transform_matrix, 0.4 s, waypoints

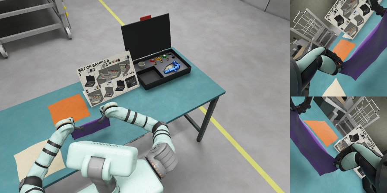R 547 -166 159, 9 0 -100, 99 8 8, 0, tips 13 35 103, 17 46 104, 4 48 105. L 565 28 159, 9 -1 -100, -98 20 -9, 0, tips 13 -35 102, 18 -46 104, 4 -47 104. Base. Camera -223 5 1180, 57 -35 -75, -52 -85 0
right matrix: -0.080 0.993 0.085 0.547 0.997 0.080 -0.003 -0.166 -0.010 0.085 -0.996 0.159; gripper: 0.000; thumb: 0.013 0.035 0.103; index: 0.017 0.046 0.104; middle: 0.004 0.048 0.105
left matrix: -0.197 -0.976 0.089 0.565 -0.980 0.197 -0.010 0.028 -0.007 -0.090 -0.996 0.159; gripper: 0.000; thumb: 0.013 -0.035 0.102; index: 0.018 -0.046 0.104; middle: 0.004 -0.047 0.104
base: 0.000 0.000 0.000

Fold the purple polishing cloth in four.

right matrix: -0.113 0.993 0.032 0.535 0.994 0.113 -0.002 -0.166 -0.006 0.032 -0.999 0.140; thumb: 0.015 0.048 0.097; index: 0.017 0.037 0.100; middle: 0.004 0.042 0.103
left matrix: -0.174 -0.984 0.042 0.545 -0.985 0.174 -0.002 0.028 -0.006 -0.041 -0.999 0.143; thumb: 0.014 -0.047 0.097; index: 0.017 -0.037 0.100; middle: 0.004 -0.043 0.102
